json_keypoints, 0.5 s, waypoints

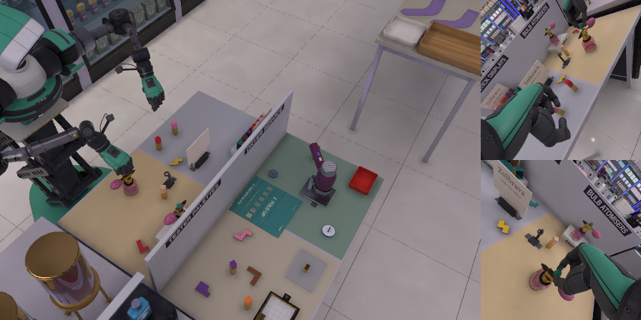R 608 -49 133, -1 -1 -100, 99 16 -1, 2, tips 15 35 124, 16 60 125, 7 45 63, -10 42 56, -22 42 51. L 468 273 134, 0 0 -100, -87 49 0, 13, tips 17 -27 106, 17 -67 107, 7 -44 74, -10 -40 66, -21 -39 60. Base. Camera 1459 -640 1397, -32 54 -78, 84 54 3
{"right": {"points": [608.4, -48.1, 252.7, 596.6, -50.8, 132.7, 618.5, -47.3, 132.6], "thumb": [15.4, 35.3, 123.8], "index": [16.3, 60.1, 125.1], "middle": [6.6, 44.7, 62.5], "ring": [-10.1, 42.3, 56.0], "little": [-22.0, 42.1, 50.6]}, "left": {"points": [467.5, 273.0, 254.2, 453.3, 281.7, 134.2, 482.4, 265.2, 134.2], "thumb": [16.8, -26.8, 106.0], "index": [17.3, -66.5, 107.4], "middle": [6.6, -43.9, 74.2], "ring": [-9.6, -40.4, 65.8], "little": [-21.4, -39.3, 59.6]}, "base": [0.0, 0.0, 0.000]}

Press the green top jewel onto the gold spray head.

{"right": {"points": [608.2, -48.2, 239.1, 597.8, -50.7, 119.2, 617.5, -47.8, 119.1], "thumb": [18.4, 51.3, 118.8], "index": [18.6, 44.1, 119.3], "middle": [6.6, 45.0, 63.3], "ring": [-10.2, 42.9, 56.0], "little": [-21.3, 41.1, 51.3]}, "left": {"points": [467.4, 273.1, 254.2, 453.2, 281.8, 134.2, 482.4, 265.2, 134.2], "thumb": [16.8, -26.2, 106.7], "index": [17.3, -66.7, 107.3], "middle": [6.6, -43.9, 74.4], "ring": [-9.6, -40.6, 65.8], "little": [-21.3, -39.3, 59.5]}, "base": [0.7, 0.1, 0.000]}
